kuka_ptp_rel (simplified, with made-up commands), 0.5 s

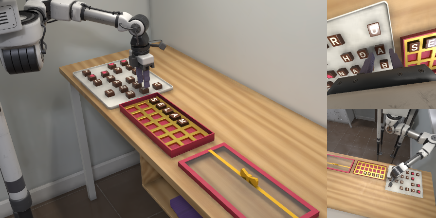R joints -71 97 99 116 -92 -78 -44, 669 106 50, 1 0 -100, 0 -100 0, 42. Torso joints 603. Base. Camera 62 -1114 706, 43 76 -50, 86 -51 -4

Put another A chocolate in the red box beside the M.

PTP_REL {A1 0.47, A2 -2.12, A3 2.37, A4 -1.20, A5 2.71, A6 1.20, A7 -0.15}
GRIP(27.3)
